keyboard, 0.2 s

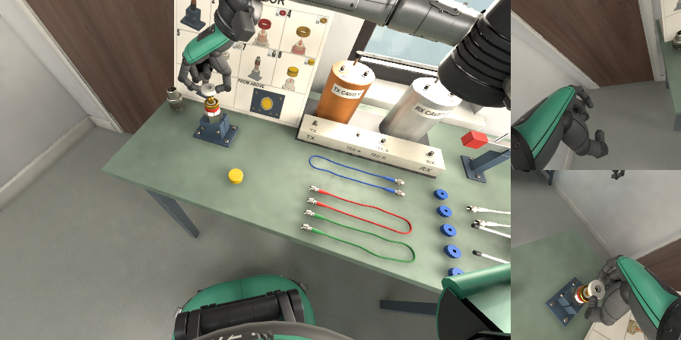R -96 285 391, 0 100 1, -100 0 1, 18, tips 16 24 107, 17 68 108, 6 45 63, -10 42 56, -22 41 51. L -523 206 230, 0 100 0, 26 0 -97, 29, tips 16 -16 107, 16 -77 107, 6 -43 74, -10 -40 66, -22 -39 60. Base. Camera 420, 4 84 54, 100 -4 0

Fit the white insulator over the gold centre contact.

R> f12 x15
